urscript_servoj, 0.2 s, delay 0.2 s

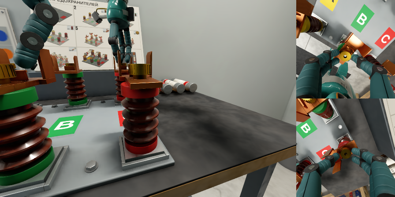R joints 119 56 -73 82 -80 98 -90, 571 -147 159, 1 -1 -100, 80 -60 1, 29, tips 0 -24 146, 12 22 147, -12 23 147. L joints 137 54 -84 123 -65 80 27, 350 37 152, -1 0 -100, 36 -93 0, 29, tips 0 24 146, 12 -23 147, -12 -22 147. Torso joints 392. Base. Camera 180 -43 143, 85 -44 -29, -46 -89 0
servoj([2.0820, 0.9819, -1.2763, 1.4380, -1.3908, 1.7061, -1.5624]) # right
rq_move(197) # right
set_thumb([0.000, -0.024, 0.146]) # right
set_index([0.012, 0.022, 0.147]) # right
set_middle([-0.012, 0.023, 0.147]) # right
servoj([2.3951, 0.9398, -1.4746, 2.1483, -1.1411, 1.3975, 0.4737]) # left
rq_move(196) # left
set_thumb([0.000, 0.024, 0.146]) # left
set_index([0.012, -0.023, 0.147]) # left
set_middle([-0.012, -0.022, 0.147]) # left
set_torso([0.392])
set_base([0.000, 0.000, 0.0000])

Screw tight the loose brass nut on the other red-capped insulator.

servoj([2.0526, 0.9803, -1.2458, 1.4433, -1.4083, 1.7148, -2.2868]) # right
rq_move(223) # right
set_thumb([0.000, -0.016, 0.146]) # right
set_index([0.012, 0.015, 0.147]) # right
set_middle([-0.012, 0.015, 0.147]) # right
servoj([2.3974, 0.9401, -1.4734, 2.1476, -1.1394, 1.3992, 0.4739]) # left
rq_move(195) # left
set_index([0.012, -0.022, 0.147]) # left
set_base([0.000, 0.000, -0.0001])
